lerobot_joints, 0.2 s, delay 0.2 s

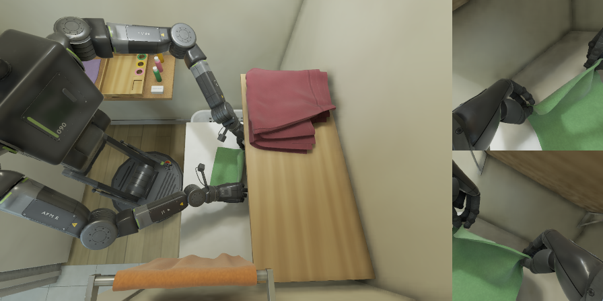R joints 48 11 -68 59 -5 -19 72, 640 35 107, 39 36 -85, 84 24 49, 0, tips 17 39 126, 23 51 126, 4 49 126, -13 47 122, -28 49 109. L joints 72 39 -101 77 41 -37 77, 601 213 104, 7 -17 -98, -99 -10 -5, 0, tips 15 -45 123, 26 -58 126, 5 -46 121, -10 -43 56, -22 -42 51. Torso joints 384. Base. Camera 617 -182 987, -10 38 -92, 95 31 3
{"right_j1.pos": 48.3, "right_j2.pos": 11.0, "right_j3.pos": -68.3, "right_j4.pos": 58.7, "right_j5.pos": -5.1, "right_j6.pos": -18.8, "right_j7.pos": 72.0, "right_grip.pos": 0, "right_thumb_x.pos": 16.5, "right_thumb_y.pos": 38.9, "right_thumb_z.pos": 125.5, "right_index_x.pos": 23.2, "right_index_y.pos": 51.1, "right_index_z.pos": 126.0, "right_middle_x.pos": 4.0, "right_middle_y.pos": 49.4, "right_middle_z.pos": 126.1, "right_ring_x.pos": -12.8, "right_ring_y.pos": 47.2, "right_ring_z.pos": 121.8, "right_little_x.pos": -27.9, "right_little_y.pos": 49.1, "right_little_z.pos": 109.0, "left_j1.pos": 71.7, "left_j2.pos": 39.2, "left_j3.pos": -100.7, "left_j4.pos": 77.0, "left_j5.pos": 40.7, "left_j6.pos": -36.6, "left_j7.pos": 76.8, "left_grip.pos": 0, "left_thumb_x.pos": 15.4, "left_thumb_y.pos": -44.8, "left_thumb_z.pos": 122.6, "left_index_x.pos": 25.6, "left_index_y.pos": -57.9, "left_index_z.pos": 125.9, "left_middle_x.pos": 4.8, "left_middle_y.pos": -46.1, "left_middle_z.pos": 121.0, "left_ring_x.pos": -10.1, "left_ring_y.pos": -43.4, "left_ring_z.pos": 55.8, "left_little_x.pos": -21.8, "left_little_y.pos": -42.0, "left_little_z.pos": 51.2, "t1.pos": 384.0, "forward.pos": 0.0, "left.pos": 0.0, "turn_left.pos": 0.0}

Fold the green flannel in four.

{"right_j1.pos": 38.3, "right_j2.pos": 13.7, "right_j3.pos": -60.7, "right_j4.pos": 69.3, "right_j5.pos": -19.5, "right_j6.pos": -21.8, "right_j7.pos": 74.9, "right_grip.pos": 0, "right_thumb_x.pos": 19.0, "right_thumb_y.pos": 71.9, "right_thumb_z.pos": 109.8, "right_index_x.pos": 18.7, "right_index_y.pos": 32.5, "right_index_z.pos": 118.0, "right_middle_x.pos": 4.9, "right_middle_y.pos": 39.5, "right_middle_z.pos": 120.6, "right_ring_x.pos": -12.8, "right_ring_y.pos": 47.1, "right_ring_z.pos": 121.8, "right_little_x.pos": -27.7, "right_little_y.pos": 49.4, "right_little_z.pos": 108.7, "left_j1.pos": 73.5, "left_j2.pos": 39.1, "left_j3.pos": -103.2, "left_j4.pos": 77.8, "left_j5.pos": 52.6, "left_j6.pos": -37.9, "left_j7.pos": 67.9, "left_grip.pos": 0, "left_thumb_x.pos": 18.5, "left_thumb_y.pos": -63.2, "left_thumb_z.pos": 113.2, "left_index_x.pos": 21.2, "left_index_y.pos": -42.6, "left_index_z.pos": 119.7, "left_middle_x.pos": 4.9, "left_middle_y.pos": -43.6, "left_middle_z.pos": 119.6, "left_ring_x.pos": -10.3, "left_ring_y.pos": -43.7, "left_ring_z.pos": 55.6, "left_little_x.pos": -21.4, "left_little_y.pos": -41.8, "left_little_z.pos": 51.5, "t1.pos": 383.8, "forward.pos": 0.0, "left.pos": 0.0, "turn_left.pos": 0.0}
